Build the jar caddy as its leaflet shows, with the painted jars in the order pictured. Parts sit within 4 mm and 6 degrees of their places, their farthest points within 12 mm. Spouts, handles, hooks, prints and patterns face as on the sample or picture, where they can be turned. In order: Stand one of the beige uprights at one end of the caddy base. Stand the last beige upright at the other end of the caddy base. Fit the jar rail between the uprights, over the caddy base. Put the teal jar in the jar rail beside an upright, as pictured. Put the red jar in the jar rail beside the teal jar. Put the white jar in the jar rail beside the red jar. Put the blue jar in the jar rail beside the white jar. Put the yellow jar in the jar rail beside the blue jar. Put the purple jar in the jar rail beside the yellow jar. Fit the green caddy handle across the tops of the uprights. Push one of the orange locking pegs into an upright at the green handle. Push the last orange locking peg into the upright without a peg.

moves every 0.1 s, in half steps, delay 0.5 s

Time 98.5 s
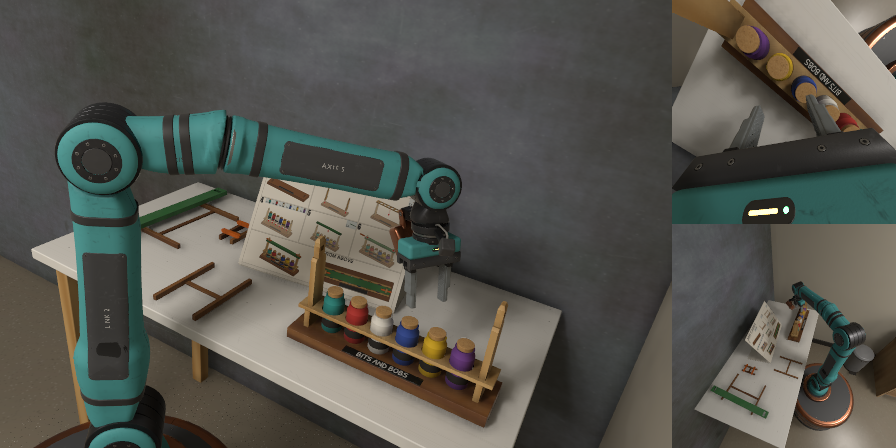C526 R554641464510598485407503463060

R388492599508520500500
R386492598508520500500
R385492594506520499500
R383494593506518499500
R382494591508518500500
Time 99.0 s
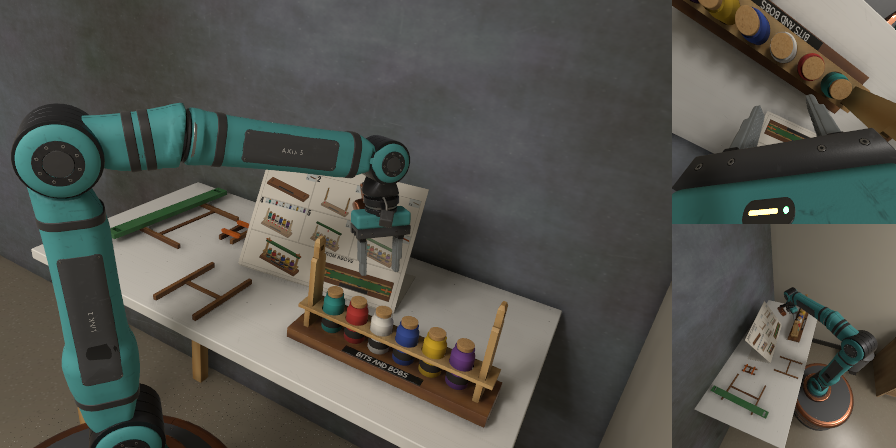C526 R533639486509599488403506476060

R380496588508518500500
R379498586508518500500
R379498586508518500500
R379500586508520502500
R379502586508520502500
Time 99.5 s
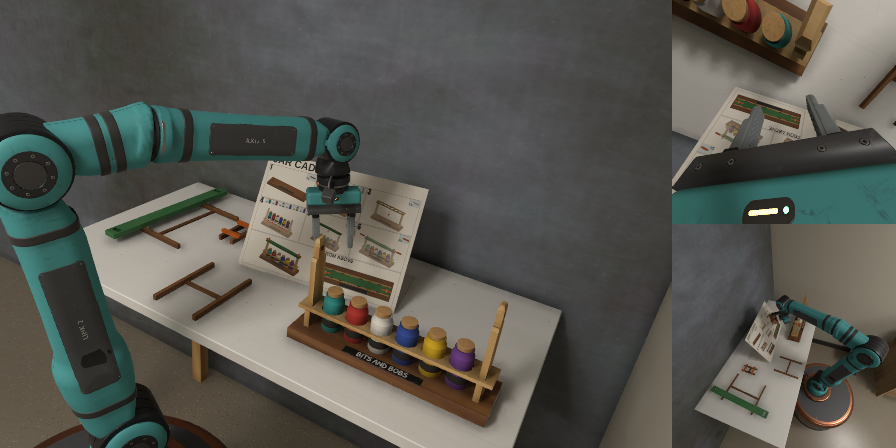C526 R509638506509599490401508491060

R379506586506520501500
R379506586506518501500
R381508586506518501500
R382512589507518504500
R383514591507520504500
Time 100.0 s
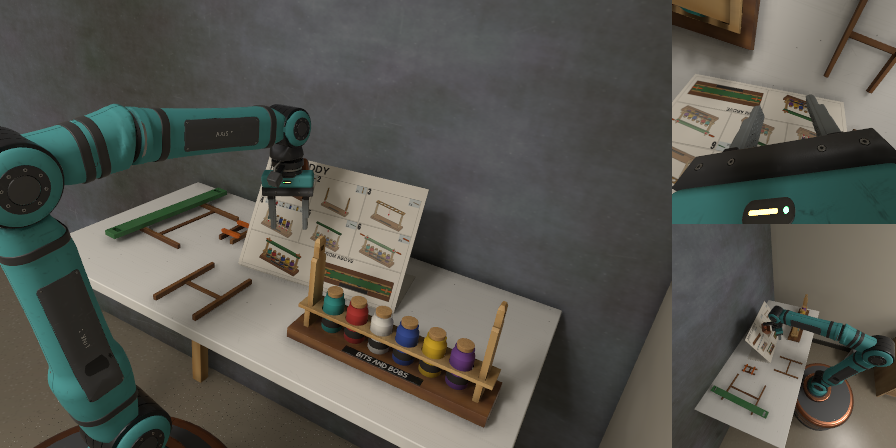C526 R482638525508599494401509506060

R385516594505520503500
R386518596505520503500
R390520599505518503500
R393524602505518503500
R395526604503520505500
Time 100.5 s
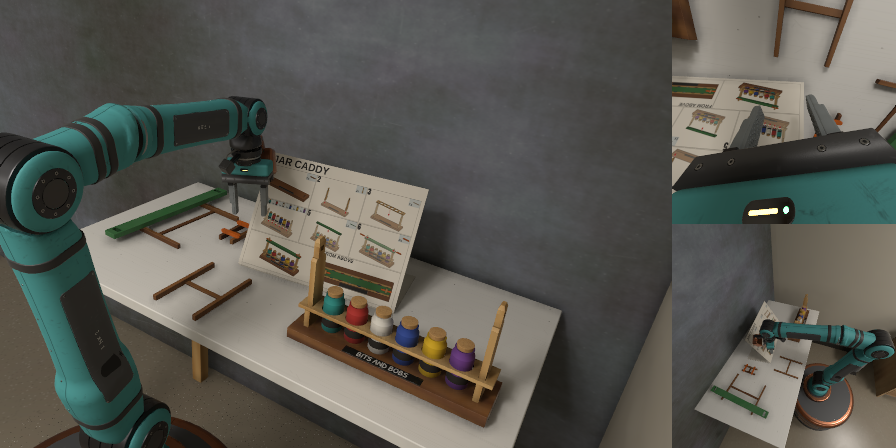C526 R459640542508600497402508518060

R396528607503520505500
R400532608503520505500
R402534608503520505500
R404536607503520505500
R406538609503520505500
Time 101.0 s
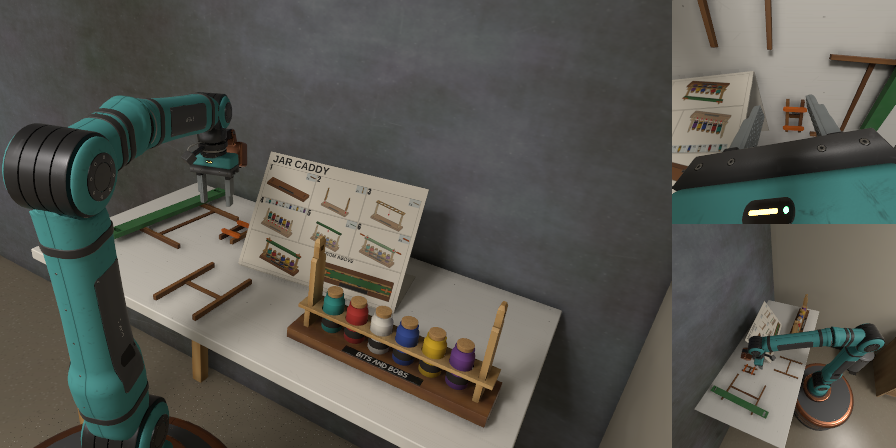C526 R434644564506600498406506533060

R408544608503520505500
R413548605503518505500
R421554598503516505500
R437554582501514504500
R455550557501510502500
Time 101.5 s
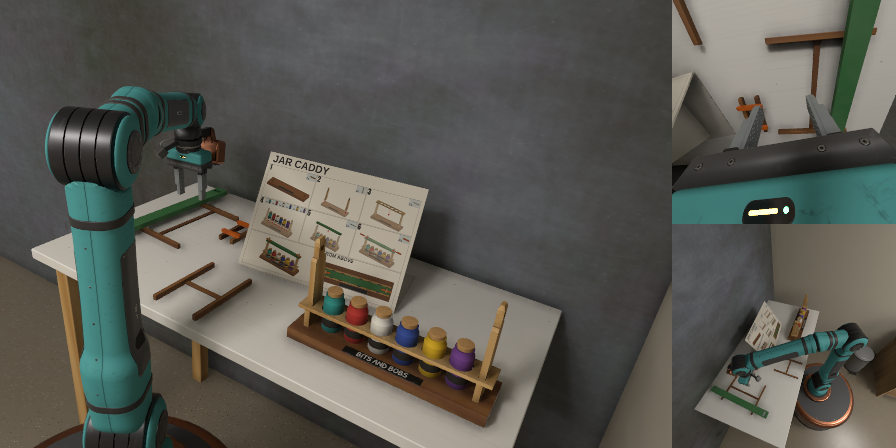C526 R416651584503600499411504545060

R476538531501506502500
R488522514
hold
hold
R500498498
